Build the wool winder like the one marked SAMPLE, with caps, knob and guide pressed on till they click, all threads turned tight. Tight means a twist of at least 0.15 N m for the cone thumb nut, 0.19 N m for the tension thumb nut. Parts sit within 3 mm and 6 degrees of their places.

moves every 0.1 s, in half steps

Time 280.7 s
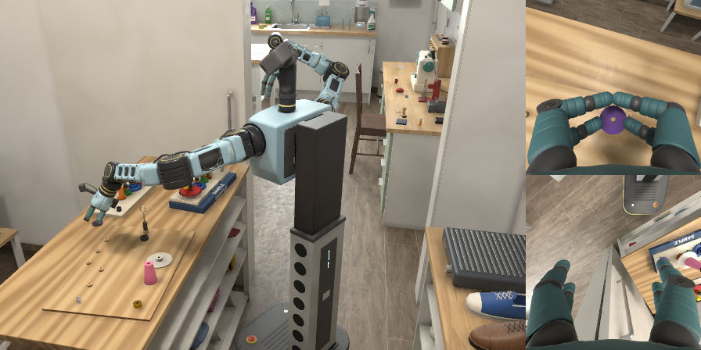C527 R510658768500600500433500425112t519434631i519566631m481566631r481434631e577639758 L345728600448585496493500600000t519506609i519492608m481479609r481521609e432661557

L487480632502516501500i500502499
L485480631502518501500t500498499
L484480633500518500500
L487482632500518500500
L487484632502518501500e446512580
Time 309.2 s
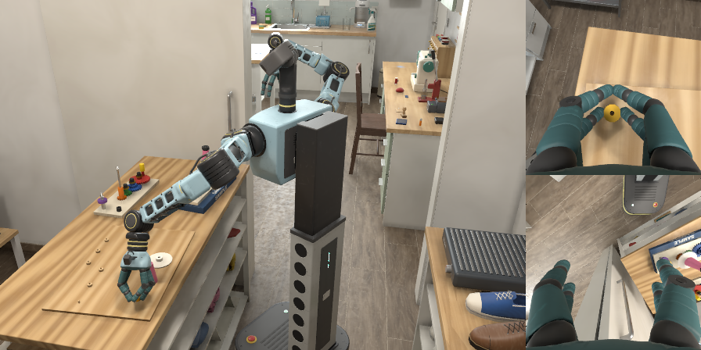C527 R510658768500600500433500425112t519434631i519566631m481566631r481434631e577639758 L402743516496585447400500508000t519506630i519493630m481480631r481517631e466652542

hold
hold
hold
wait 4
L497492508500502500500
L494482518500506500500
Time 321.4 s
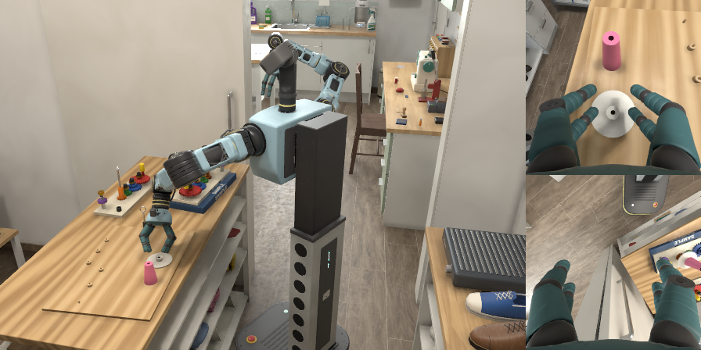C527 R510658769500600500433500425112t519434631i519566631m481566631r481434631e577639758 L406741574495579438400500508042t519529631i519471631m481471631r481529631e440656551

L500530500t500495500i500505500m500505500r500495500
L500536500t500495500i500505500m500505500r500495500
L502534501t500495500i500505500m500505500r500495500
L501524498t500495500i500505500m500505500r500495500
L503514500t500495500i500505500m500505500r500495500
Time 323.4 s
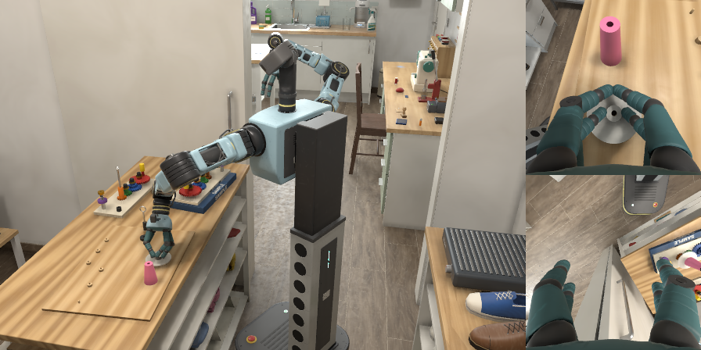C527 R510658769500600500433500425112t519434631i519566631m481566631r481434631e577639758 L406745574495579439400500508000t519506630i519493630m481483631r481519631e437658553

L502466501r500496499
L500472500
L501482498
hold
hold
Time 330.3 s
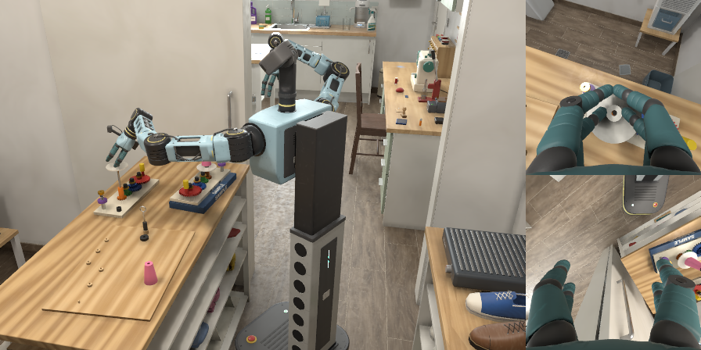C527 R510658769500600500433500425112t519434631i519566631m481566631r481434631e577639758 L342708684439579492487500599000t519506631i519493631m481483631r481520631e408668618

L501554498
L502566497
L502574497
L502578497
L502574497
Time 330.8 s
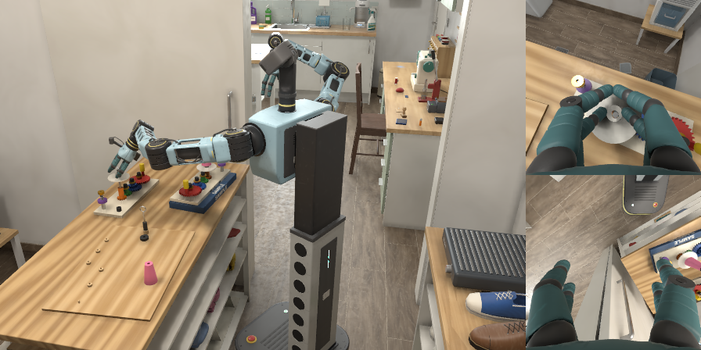C527 R510658769500600500433500425112t519434631i519566631m481566631r481434631e577639758 L342722684439579492487500599000t519506631i519493631m481483631r481520631e408674619

L502564497
L502548497
L501532498
hold
hold
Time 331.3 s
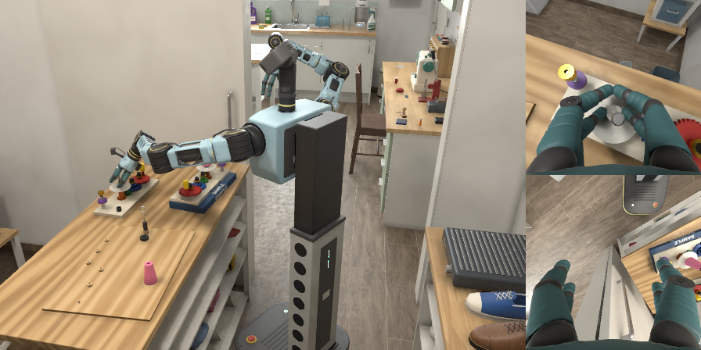C527 R510658769500600500433500425112t519434631i519566631m481566631r481434631e577639758 L342732684439579492487500599000t519506631i519493631m481483631r481520631e409677620

hold
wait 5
Lt500499500i500502499m500504499r500496499
L501500498500502500500t500508501i500493501m500497500r500502500
Lt500522501i500479501m500487500r500511500
L502500497500500500500t500528500i500473500m500481500r500515500
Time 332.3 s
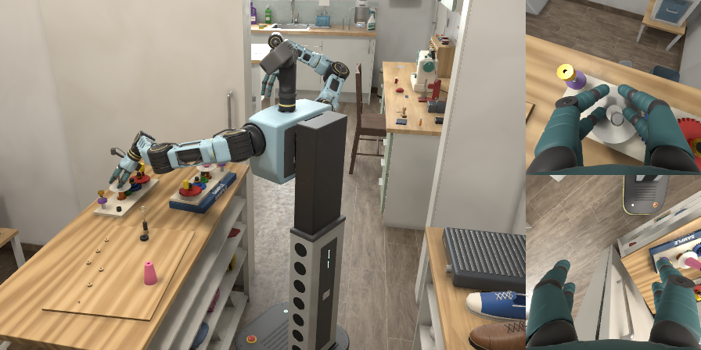C527 R510658769500600500433500425112t519434631i519566631m481566631r481434631e577639758 L342732684439579493488500599020t519519632i519483632m481479631r481524631e409677620

L502492497i500477500m500481500r500516500
L502480497t500512499m500484499r500513499
L500456497r500506500
L500432497m500498500r500501500
L502406497m500502500
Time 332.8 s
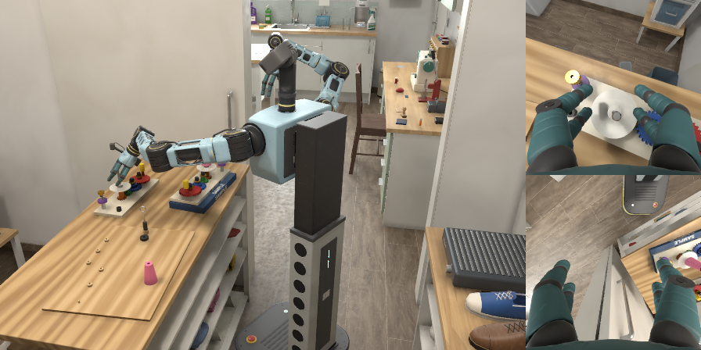C527 R510658769500600500433500425112t519434631i519566631m481566631r481434631e577639758 L342724684439579493488500599055t519536631i519465631m481461631r481537631e409675619

L505386494500498500500
L511386478500492500500r500499500
L519400457500484500500
L531430428498474499500
L541462404500466497500
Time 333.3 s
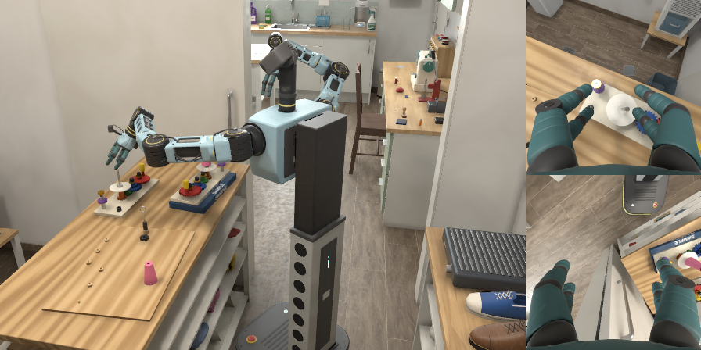C527 R510658769500600500433500425112t519434631i519566631m481566631r481434631e577639758 L346704676440579487478500598055t519536631i519464631m481463631r481536631e407668613

L550490385500460497500
L553508375500456497500
L554516373500454497500
L557520373501454496500
L557520373501454496500
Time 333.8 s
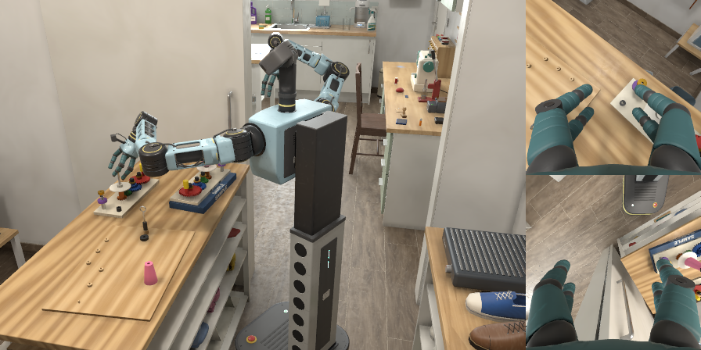C527 R510658769500600500433500425112t519434631i519566631m481566631r481434631e577639758 L357706651448580471450499587055t519536631i519464631m481463631r481536631e408668596

L558520374501454496500
L558520374500452497500
L558520374500452497500
L557522373500452497500
L558522374501454496500
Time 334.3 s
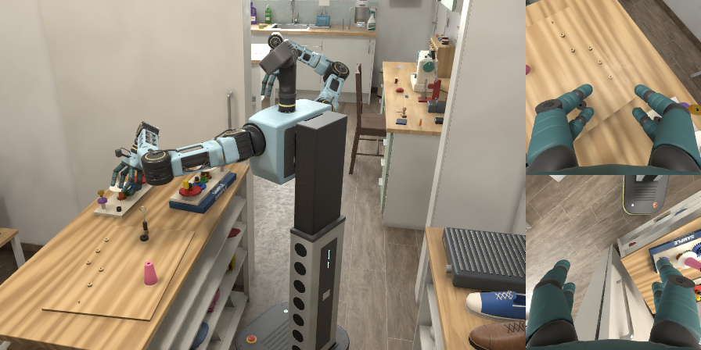C527 R510658769500600500433500425112t519434631i519566631m481566631r481434631e577639758 L369710625461581457425499566055t519536631i519464631m481463631r481536631e415667578

L558520374501454496500
L558520374502454497500
L558520374502454497500
L560520375502454497500
L560520375501454498500e568474431
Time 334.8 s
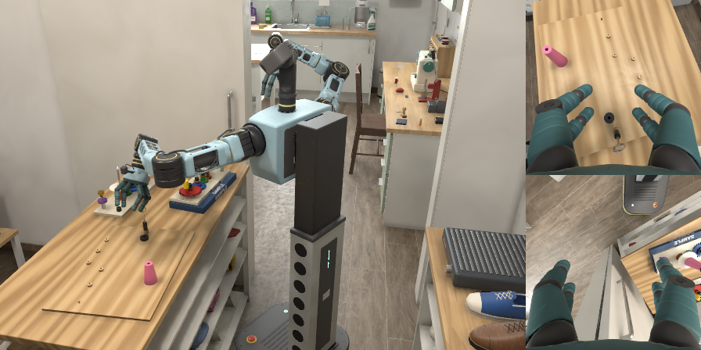C527 R510658769500600500433500425112t519434631i519566631m481566631r481434631e577639758 L381714599478583449408499539055t519536631i519464631m481463631r481536631e427661561

L559520377501454498500e575472439
L559520377501454498500e580472442
L561520376502454497500e584470447
L560520378501454498500e584474453
L560520378503454500500e582470463
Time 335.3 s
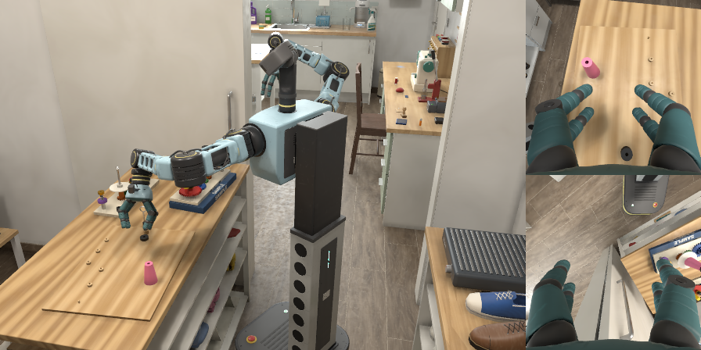C527 R510658769500600500433500425112t519434631i519566631m481566631r481434631e577639758 L393719573496584445400500508055t519536631i519464631m481463631r481536631e444655549

L557524383503456500500e576472471
L554528390503458500500e569478477
L546532404501464498500e555486483
L540534422500472500500e540492490
L529530444500480500500
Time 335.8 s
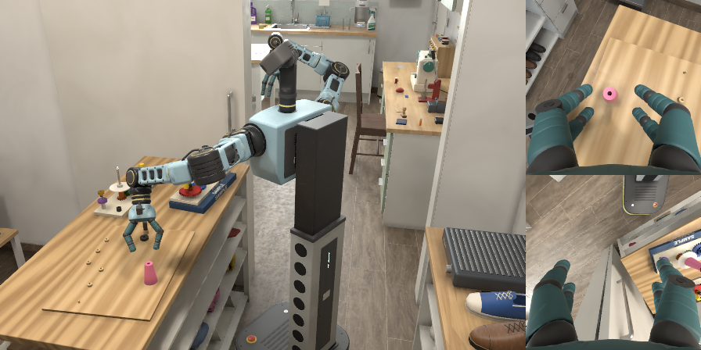C527 R510658769500600500433500425112t519434631i519566631m481566631r481434631e577639758 L404725553510585448402500481055t519536631i519464631m481463631r481536631e458651544

L518524466500488500500
L510514483
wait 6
L502500501
hold
hold
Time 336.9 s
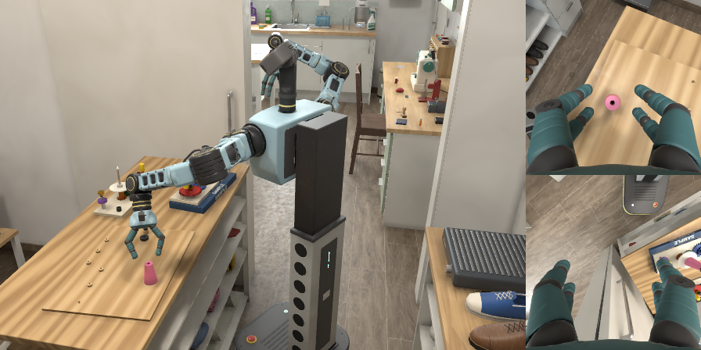C527 R510658769500600500433500425112t519434631i519566631m481566631r481434631e577639758 L405728550512585448403500477055t519536631i519464631m481463631r481536631e459651544

hold
L506506492t500495500i500505499m500505500r500495500
L506516485500500503500
L508532479t500495500i500505500m500505500r500495500
L507542480t500495500i500505500m500505500r500495500
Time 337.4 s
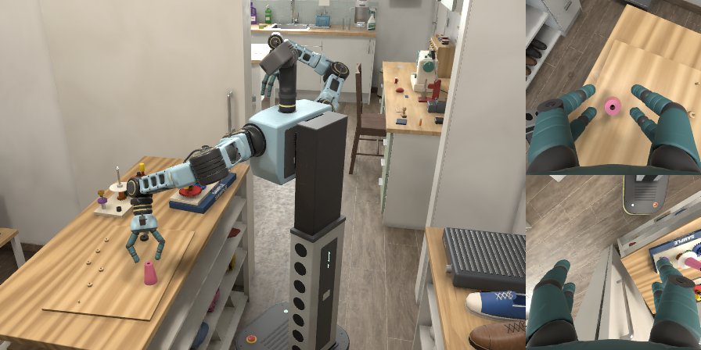C527 R510658769500600500433500425112t519434631i519566631m481566631r481434631e577639758 L406731548512585448403500477046t519531631i519469631m481468631r481532631e459650544

L505540486t500495500i500504500m500505500r500495500
L503530492502498501500t500495500i500505500m500505500r500495500
L502516497t500495500i500505500m500505500r500495500
Lt500495500m500505500r500495500
Lt500495500i500504500m500505500r500495500
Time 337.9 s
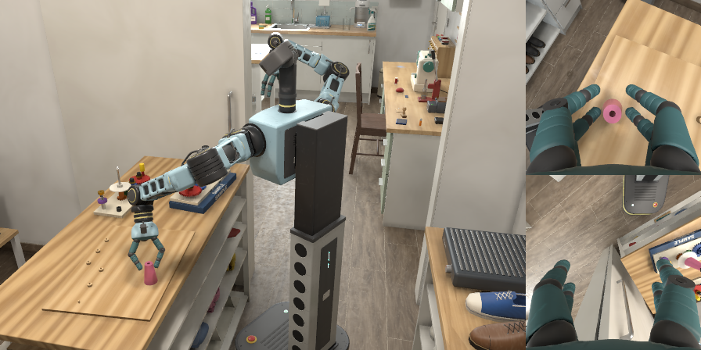C527 R510658769500600500433500425112t519434631i519566631m481566631r481434631e577639758 L406736546512585449403499476032t519523631i519475631m481475631r481525631e458651544

Lt500495500i500504500m500504500r500495500
Lt500495500i500504500m500504500r500495500
Lt500495500i500504500m500504500r500495500
Lt500495500i500504500m500504500r500495500
Lt500495500i500504500m500501500r500498500
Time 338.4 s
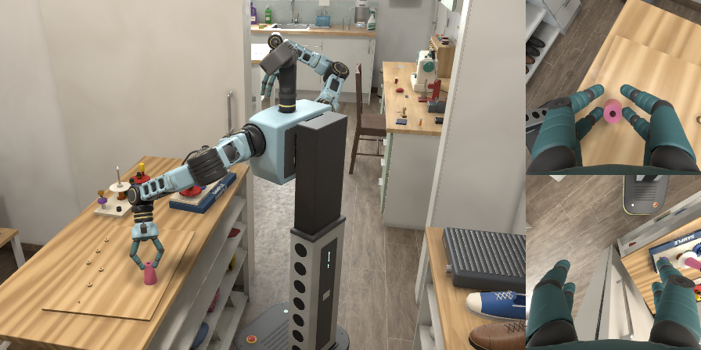C527 R510658769500600500433500425112t519434631i519566631m481566631r481434631e577639758 L406736546512585449403499476020t519517631i519480631m481479631r481520631e458651544

Lt500495500i500504500m500499500r500501500
Lt500495500i500504500r500501500
Lt500495500i500504500
Lt500495500i500504500
Lt500495500i500499500
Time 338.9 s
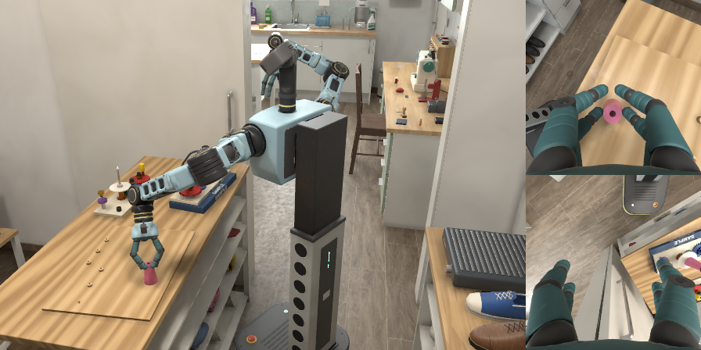C527 R510658769500600500433500425112t519434631i519566631m481566631r481434631e577639758 L406736546512585449403499476007t519509631i519485631m481478631r481521631e458651544

Lt500495500
Lt500498499i500504499m500505499r500494499
Lt500496498i500511497m500511498r500489497
L501494498t500499500i500504500m500505500r500497500
L501486498i500503501m500499500r500501500
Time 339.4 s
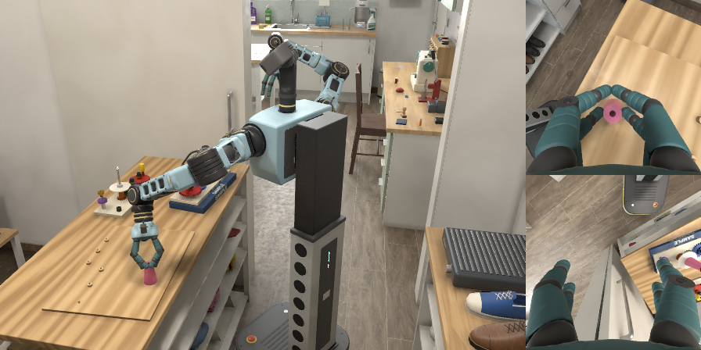C527 R510658769500600500433500425112t519434631i519566631m481566631r481434631e577639758 L406736546512585449403499476000t519504630i519490630m481479631r481520632e458651544

L503474500i500502501
L503466500e515498496
L503466500i500505500e515500496
L503472500i500505500r500499500
Li500502500m500501500r500498500
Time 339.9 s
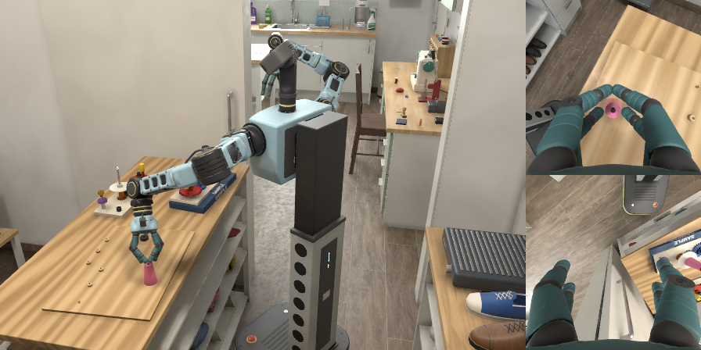C527 R510658769500600500433500425112t519434631i519566631m481566631r481434631e577639758 L406730546512585449403499477000t519505631i519492632m481478631r481520631e461650543

L501490498t500496498i500505497m500506498r500494498
L501496498t500499500i500504499m500505500r500495500
Lt500499500r500495500
Lm500503501
Lm500504500r500496500
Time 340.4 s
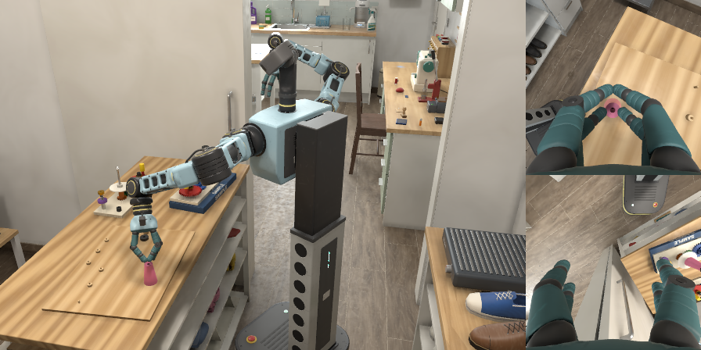C527 R510658769500600500433500425112t519434631i519566631m481566631r481434631e577639758 L406729546512585449403499476000t519506632i519493632m481483631r481514631e461650543

L503496500t500515499i500487499m500496500r500507500
L503490500t500527499i500475499m500483500r500519500
L503484500i500475499r500520500
L503482500500496500500
L501484498500492500500
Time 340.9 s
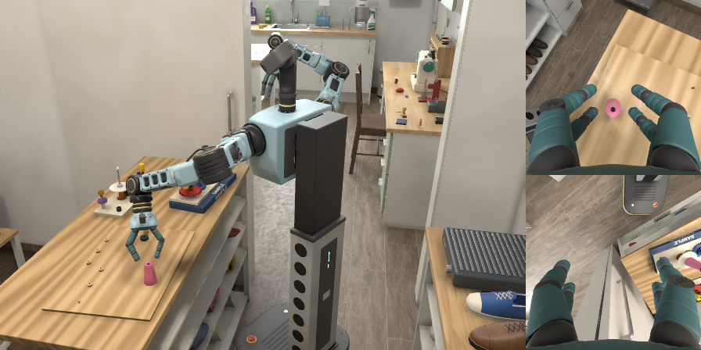C527 R510658769500600500433500425112t519434631i519566631m481566631r481434631e577639758 L406727546512585449403499475047t519532631i519469631m481468631r481532631e462650543

L501492498500488500500i500497500
L502500497500486500500
L502508497500488500500
L502508497500490500500
hold
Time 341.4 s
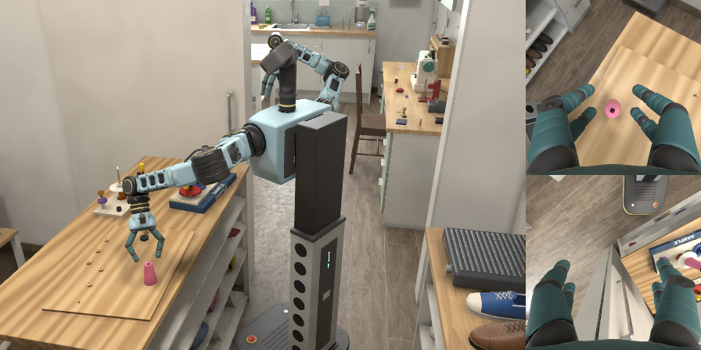C527 R510658769500600500433500425112t519434631i519566631m481566631r481434631e577639758 L406728546517585450405499467050t519533631i519467631m481467631r481533631e461650543

L503502500
hold
hold
L503508500t500495500i500505500m500505500r500495500
L501520498
L501534498498500499500t500495500i500505500m500505500r500495500
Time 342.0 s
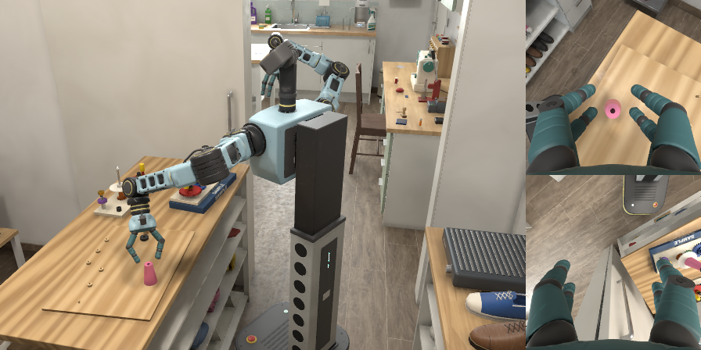C527 R510658769500600500433500425112t519434631i519566631m481566631r481434631e577639758 L406729546517585450406500467044t519530631i519470631m481470631r481531631e460650544

L500544500t500495500i500505500m500505500r500495500
L503540500t500495500i500505500m500505500r500495500
L503528500500502500500t500495500i500505500m500505500r500495500e492510501
L503514500t500495500i500505500m500505500r500495500
Lt500495500i500505500m500505500r500495500
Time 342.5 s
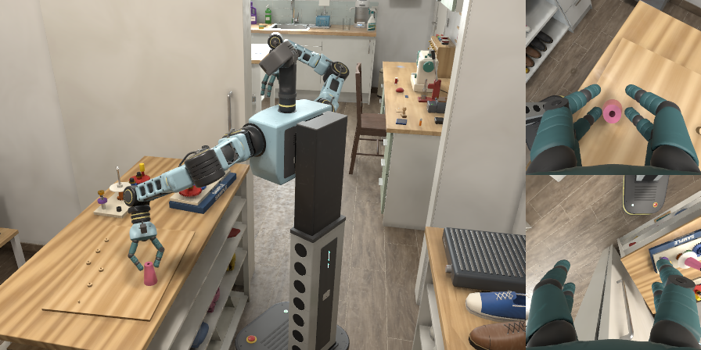C527 R510658769500600500433500425112t519434631i519566631m481566631r481434631e577639758 L406736546518584449406500467030t519523631i519476631m481476631r481524631e456652544

Lt500495500i500505500m500505500r500495500
L503500500500498500500t500495500i500505500m500505500r500495500
Lt500495500i500505500m500502500r500495500
L501500498500500500500t500495500i500505500m500500499r500500499
Lt500495500i500505500m500500499r500500499
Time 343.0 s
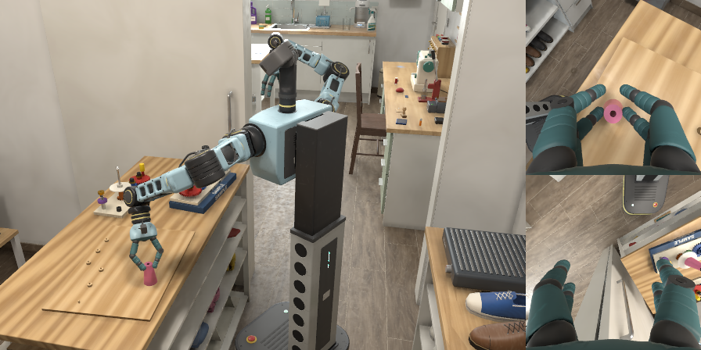C527 R510658769500600500433500425112t519434631i519566631m481566631r481434631e577639758 L406737546518584450406500467016t519515631i519483631m481479631r481520632e456652544

L503500500502500501500t500495500i500505500
Lt500495500i500505500
L502498501500500500500t500495500i500505500m500499500r500501500
Lt500495500i500505500
L501498498500500500500t500495500i500505500
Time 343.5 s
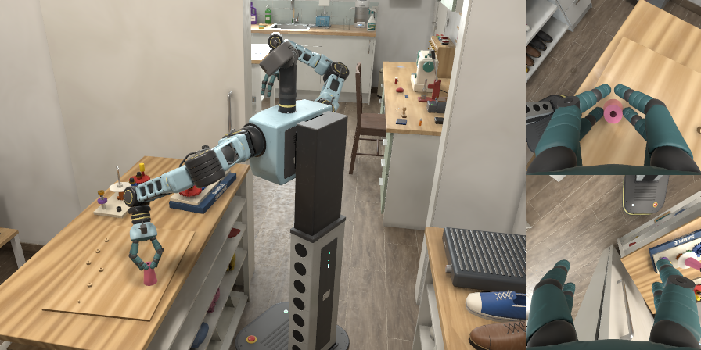C527 R510658769500600500433500425112t519434631i519566631m481566631r481434631e577639758 L406737546518585450406500467002t519508631i519490631m481478631r481522631e456652544

Li500505500
Lt500499500i500502499m500501500r500499500
L503494500t500496498i500507497m500507499r500493499
L503486500t500498499i500504499m500504500r500496500
L503474500t500498500m500499500r500499500
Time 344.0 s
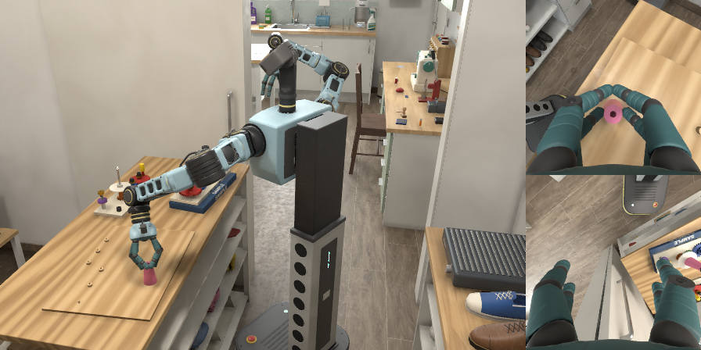C527 R510658768500600500433500425112t519434631i519566631m481566631r481434631e577639758 L406736546518585450406500467000t519505631i519493631m481480631r481520631e457652544

L503466500t500497499i500505498m500504499r500496499
L503466500
L503472500t500495498i500506497m500506499r500495499
L501482498r500497499
Lt500499500i500503500m500502501r500497501
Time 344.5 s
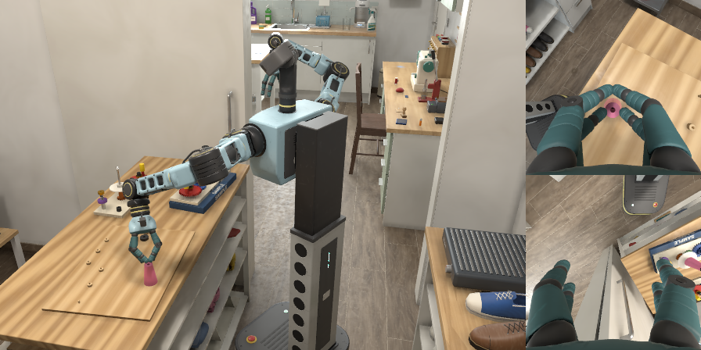C527 R510658769500600500433500425112t519434631i519566631m481566631r481434631e577639758 L406730546517585450406500467000t519505631i519493631m481484630r481516630e459651544

Lm500503501r500497501
hold
Lm500504500r500496500
Lt500499499m500505500r500495500
L502496501t500514499i500488499m500494500r500506500
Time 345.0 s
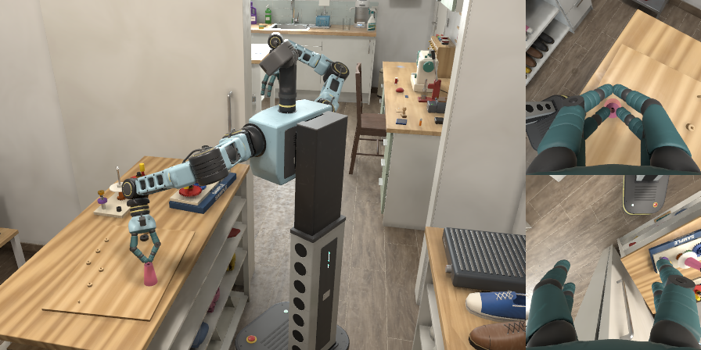C527 R510658769500600500433500425112t519434631i519566631m481566631r481434631e577639758 L406730546518585450406500467000t519506632i519493632m481488631r481511631e459650544

L502490501t500525499i500476499m500481500r500520500
L503482500500498500500t500525499i500475499m500479500r500522500
L503476500502492501500t500516500r500516500
L504476498503482502500t500507500e504508498
L506482499506468502500
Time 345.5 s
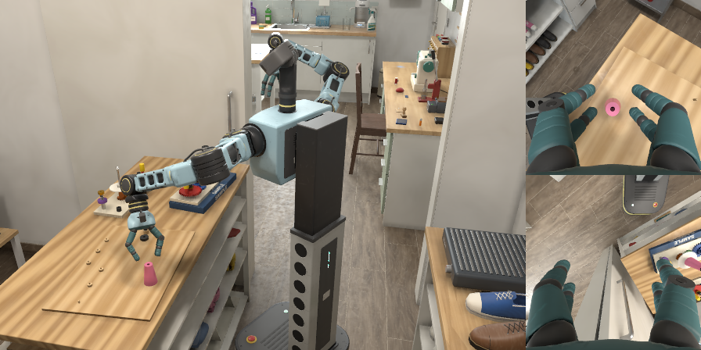C527 R510658769500600500433500425112t519434631i519566631m481566631r481434631e577639758 L406726546520585452408500461049t519532631i519468631m481468631r481532631e460650544

L506492499508454503500
L507504498509440504500
L507512498508436506500
L507514500507438508500e493518500
L507512500505448506500
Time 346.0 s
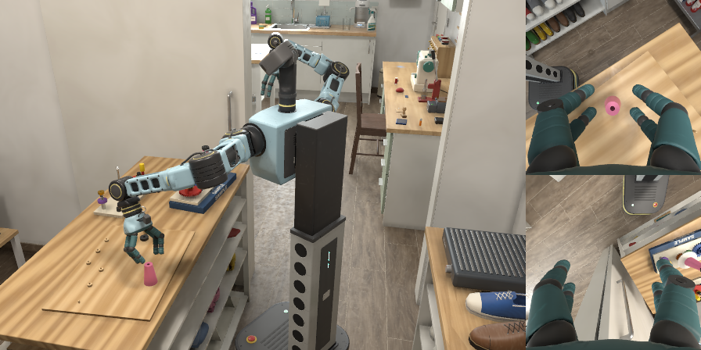C527 R510658769500600500433500425112t519434631i519566631m481566631r481434631e577639758 L408727546534589468432500427050t519533631i519467631m481467631r481533631e459653543

L506508502504462505500
L504506501503476502500
hold
L503500500
L503498500500498500500
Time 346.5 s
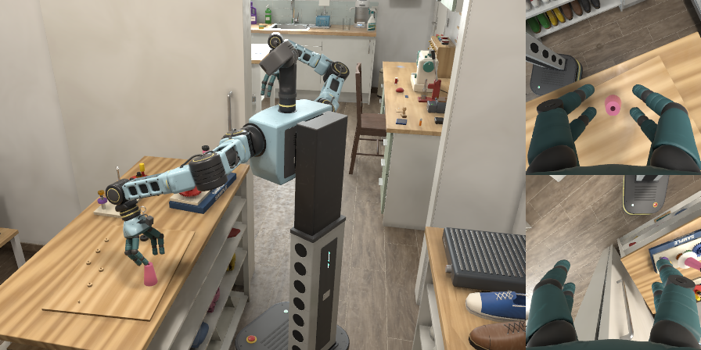C527 R510658768500600500433500425112t519434631i519566631m481566631r481434631e577639758 L408728547536590475443500418050t519533631i519467631m481467631r481533631e459654543

hold
hold
L503510500499500502500t500495500i500505500m500505500r500495500
L501520498
L502534497t500495500i500505500m500505500r500495500
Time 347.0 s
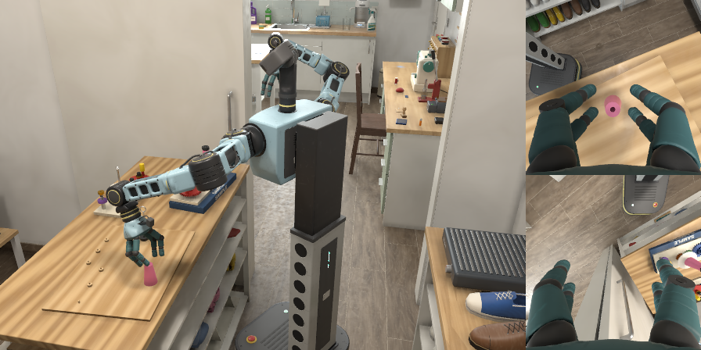C527 R510658769500600500433500425112t519434631i519566631m481566631r481434631e577639758 L408730547536590475443500418043t519529631i519470631m481471631r481529631e458654543

L502542497t500495500i500505500m500505500r500495500
L502538497t500495500i500505500m500505500r500495500
L503528500t500495500i500505500m500505500r500495500
L503516500t500495500i500505500m500505500r500495500
Lt500495500i500505500m500505500r500495500
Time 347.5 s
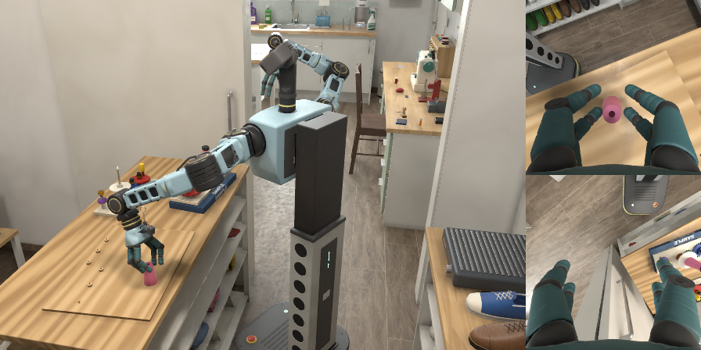C527 R510658768500600500433500425112t519434631i519566631m481566631r481434631e577639758 L408737546536590475443500418029t519522631i519477631m481477631r481523631e456655544

Lt500495500i500505500m500505500r500495500
L503498500502498501500t500495500i500505500m500505500r500495500
Lt500495500i500505500m500501500r500499500
L503498500500500500500t500495500i500505500m500499500
Lt500495500i500505500
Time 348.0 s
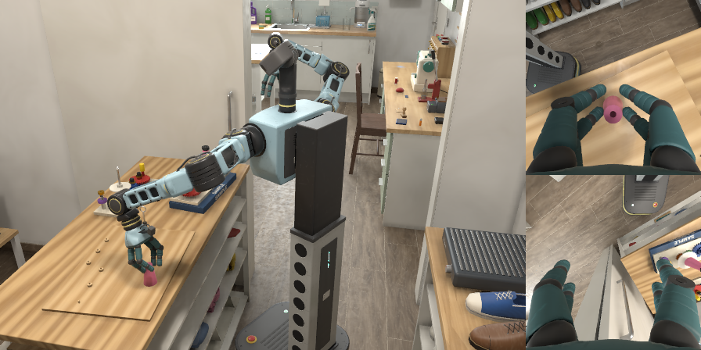C527 R510658768500600500433500425112t519434631i519566631m481566631r481434631e577639758 L408737546536590475443500418015t519515631i519484631m481478632r481521632e456655544

L502500501500500500500t500495500i500505500
Lt500495500i500505500m500501500
Lt500495500i500505500
Lt500495500i500505500
Lt500495500i500505500
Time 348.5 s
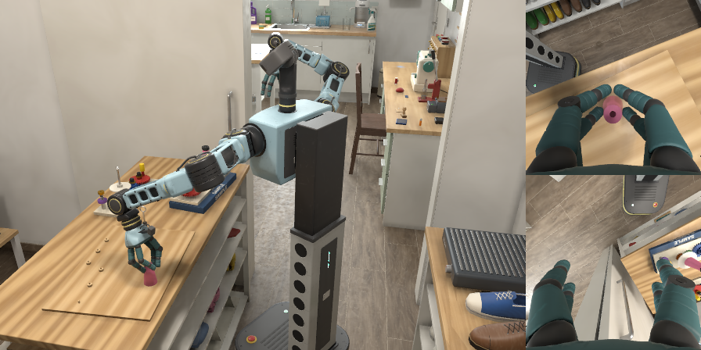C527 R510658768500600500433500425112t519434631i519566631m481566631r481434631e577639758 L408737546536590475443500418001t519507631i519490631m481478632r481521632e456655544

Li500505500
L501498498t500499499i500502499m500504499r500497499
L501492498t500496497i500507496m500509497r500491497e507506498
L501484498t500496498i500506497r500492498
L503474500500502500500t500497499i500504498m500506498r500494498
L503466500
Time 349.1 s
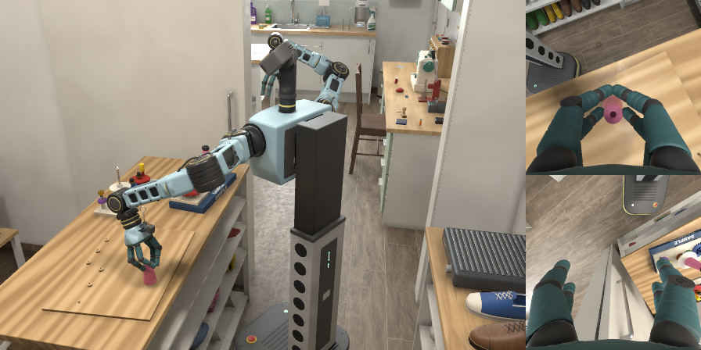C527 R510658768500600500433500425112t519434631i519566631m481566631r481434631e577639758 L408735546536590475443500418000t519505631i519493631m481480631r481520631e457656544

L503466500
L503472500
L503482500
hold
hold
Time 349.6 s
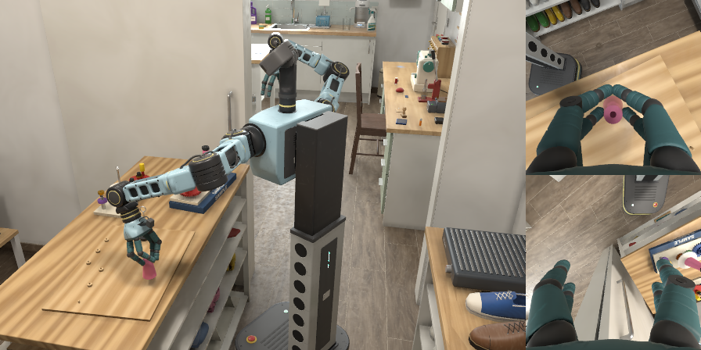C527 R510658768500600500433500425112t519434631i519566631m481566631r481434631e577639758 L408730546536590475443500418000t519505631i519492631m481480631r481520631e459655543

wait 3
Lt500498499
hold
L500496503i500503499
L497488508499504502500
L490474520499512502500
L479458539500522500500i500503498
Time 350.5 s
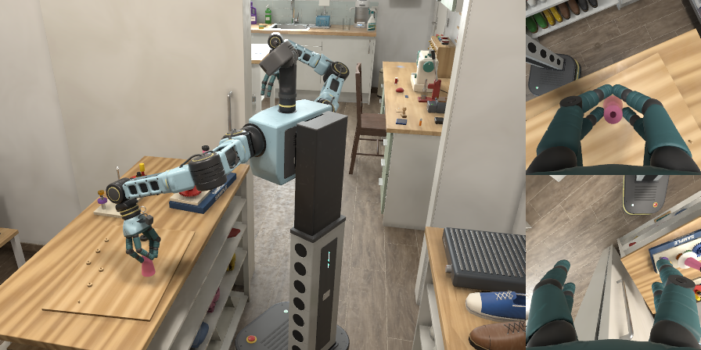C527 R510658768500600500433500425112t519434631i519566631m481566631r481434631e577639758 L407728548534590473440499420000t519505631i519492631m481480631r481520631e458654543

L466446559500534500500
L455440578500544500500
L447442592500552500500
L441450603500558500500
L439458609500562500500
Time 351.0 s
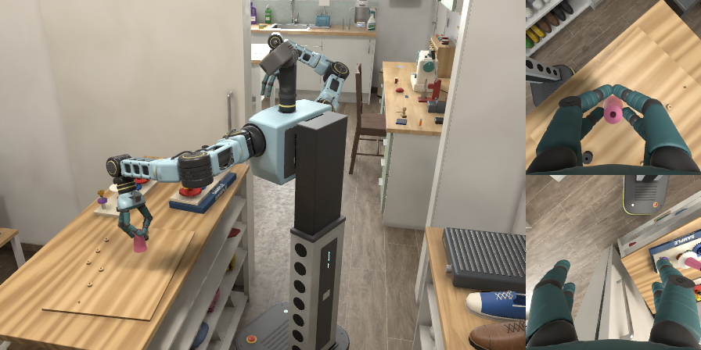C527 R510658769500600500433500425112t519434631i519566631m481566631r481434631e577639758 L396716566523590463416499445000t519505631i519492630m481480631r481520631e449654546

L437464613500564500500
L436466614501564498500
L433466615502564501500
L433466615502562501500
L435466616502562501500
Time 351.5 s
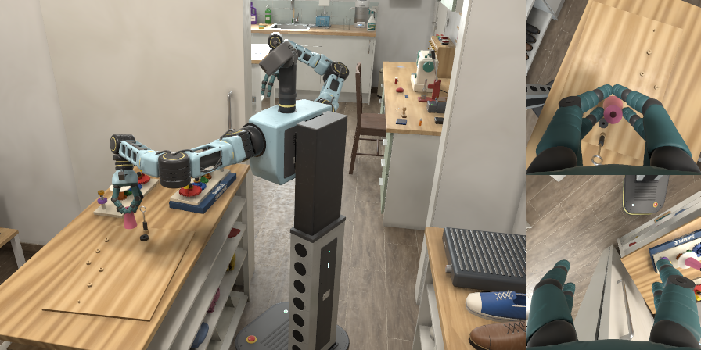C527 R510658769500600500433500425112t519434631i519566631m481566631r481434631e577639758 L381709589505590457401500489000t519505631i519492630m481480631r481520631e432659556

L435466616500564500500
L435466616500564500500
L435466616500564500500e435520579
L435466619502564501500e442510582
L433466617500564503500
